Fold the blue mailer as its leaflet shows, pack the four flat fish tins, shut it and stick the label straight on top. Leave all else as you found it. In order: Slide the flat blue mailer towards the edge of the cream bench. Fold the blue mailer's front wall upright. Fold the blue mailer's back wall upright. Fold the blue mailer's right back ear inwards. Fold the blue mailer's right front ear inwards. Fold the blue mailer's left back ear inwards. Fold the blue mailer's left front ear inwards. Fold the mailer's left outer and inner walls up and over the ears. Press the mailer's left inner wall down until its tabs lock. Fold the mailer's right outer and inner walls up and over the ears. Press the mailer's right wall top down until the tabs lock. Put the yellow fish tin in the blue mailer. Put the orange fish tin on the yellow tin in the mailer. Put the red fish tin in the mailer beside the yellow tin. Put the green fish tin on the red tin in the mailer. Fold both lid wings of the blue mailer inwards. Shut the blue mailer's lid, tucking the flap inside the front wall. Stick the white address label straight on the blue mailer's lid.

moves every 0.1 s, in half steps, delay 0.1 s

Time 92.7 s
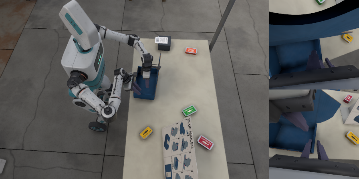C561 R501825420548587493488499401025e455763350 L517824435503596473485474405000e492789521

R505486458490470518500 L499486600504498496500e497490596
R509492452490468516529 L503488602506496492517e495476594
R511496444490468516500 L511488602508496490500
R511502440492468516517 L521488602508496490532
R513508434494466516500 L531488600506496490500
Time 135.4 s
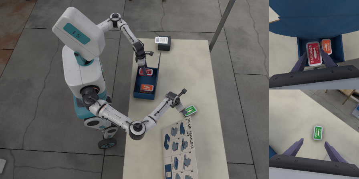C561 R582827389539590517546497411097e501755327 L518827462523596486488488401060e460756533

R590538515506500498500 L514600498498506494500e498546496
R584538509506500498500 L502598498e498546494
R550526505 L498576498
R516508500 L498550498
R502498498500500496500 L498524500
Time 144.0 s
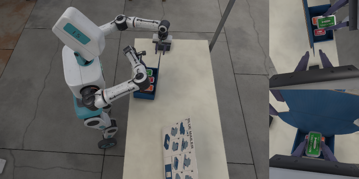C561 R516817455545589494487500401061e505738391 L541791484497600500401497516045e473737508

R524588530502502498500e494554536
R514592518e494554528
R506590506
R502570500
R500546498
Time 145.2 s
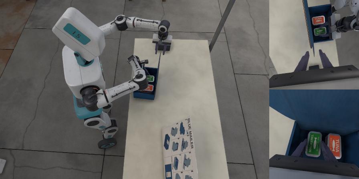C561 R520846461545589493485500401061e504754398 L541791484497600500401497515045e473737508

hold
hold
hold
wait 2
R500456498 L498500498500500498500
R500416496e506444484 L498500496
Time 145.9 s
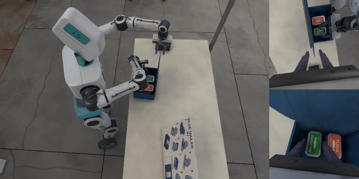C561 R520842461545589493485500401077e504752398 L541791483498600500401498515045e473737508

R494410480496492504500 L498500496500500498500
R489424462492484508497
R487436446490476510500
R485442434486470512500
R487444432486470514495
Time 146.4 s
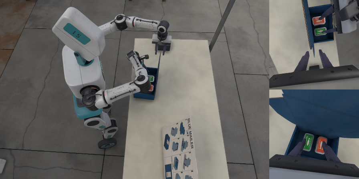C561 R517821449540591495504493400074e508737383 L541792483499600500401499515045e473737509

R491446436488470514500e505462426
R495448438488468514495e499460426
R497448440488468514500e495466428
R501448444488468512494e495478430
R505450448490468512500e493484434
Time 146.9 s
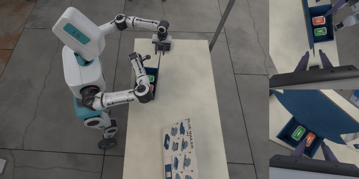C561 R516806432530595496535485408058e507728362 L541791483499600500401499515045e472737509

R507454450490468512495
R509456452490466512500
R513458458492466512495
R515462460494468512493
R514468466494468512500
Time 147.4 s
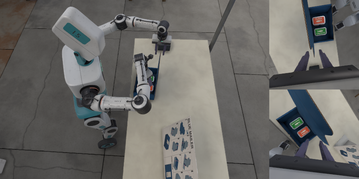C561 R519793419520598498565485425046e504726346 L541792483499600500401499515045e472737509

R516472468494466512500
R518476474496466512500
R518484478496466512500
R520490482496464510500
R522496486498466510500
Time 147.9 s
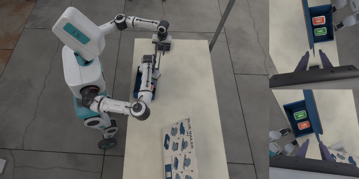C561 R524787412509600499587491451046e503728340 L541791483499600500401499515045e472737509

R522504490498466510500
R520510496498466510500e504508504
R520518502500466510500e506510510
R520520506502468508500
R512514504502480504500
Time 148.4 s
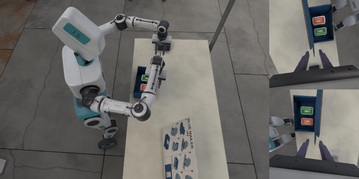C561 R529791412500600500598500482046e504732341 L541792483499600500401499515045e472737509

R504504500500492502500
R500500500
hold
R502506500500502500500 L500504500
R506530500500504504500 L506530500500502504500
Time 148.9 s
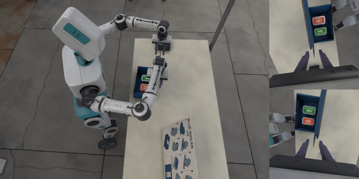C561 R530792412498600500599502485046e505733342 L541792483499600500401499515045e473737509

R508554498502506508500 L510556500502502510500
R506562498 L508562498
R502554500500502502500 L500554498
R496530502 L496530502
L500508502
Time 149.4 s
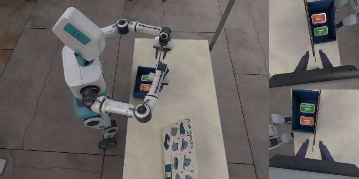C561 R531805412494600501598506482046e506739342 L542805483494600501401494516045e475744506

hold
R502500498500500500493 L500500498500502500493
hold
hold
hold
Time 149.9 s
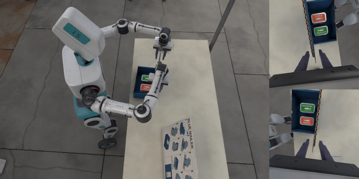C561 R531805412494600501598506482039e506739342 L542805483494600501402494517038e475744506

R500500500500500500493 L500500500500500500493
hold
R500500500500500500493 L500500500500500500493
hold
R500500500500500500493 L500500500500500500493
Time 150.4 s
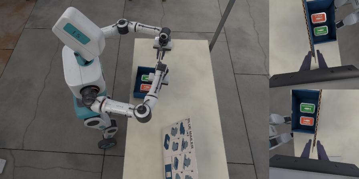C561 R531805412494600501598506482025e506739342 L542805483494600501402494517024e475744506

hold
R500500500500500500493 L500500500500500500493
hold
R500500500500500500497 L500500500500500500497
hold
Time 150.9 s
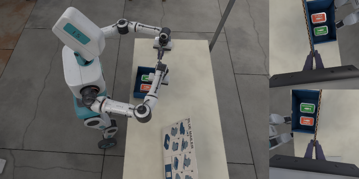C561 R531805412494600501598506482005e506739342 L542805483495600501402494517004e475744506

R500500500500500500497 L500500500500500500497
hold
hold
hold
R500500504500510498500 L496500504500484498500
R502500508500522494504e500490504 L494500506498468494504
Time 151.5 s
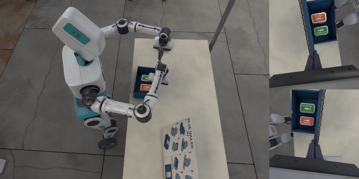C561 R531805412495600501598505479002e506739342 L542805483495600501401495512002e474744508

R504500512500526492500e500488506 L492500510498462494500
R504500512500526492500 L494500510498462494500e486494532
R506500512500526494500 L496500508498462494500e484492530
R510500512500526494500 L498500508498462496500
R514500514500526496500 L500500510498462496500
